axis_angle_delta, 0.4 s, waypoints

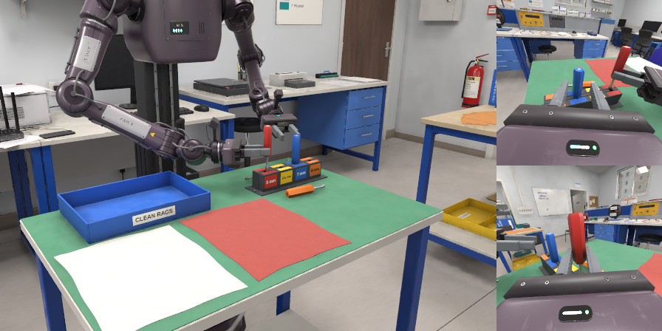R 454 54 919, 64 76 5, 76 -65 0, 25. L 402 189 931, 92 -33 -21, -34 -94 0, 42. Base. Camera 1391 -731 1264, -76 58 -31, 61 79 1

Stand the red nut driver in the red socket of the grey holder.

right position: -0.2 -0.1 0.3; rotation: -0.06 0.06 -1.00 4.1; gripper: 0.0
left position: 0.2 0.0 -0.1; rotation: -0.48 0.60 0.64 0.1
base: 0.0 0.0 0.0
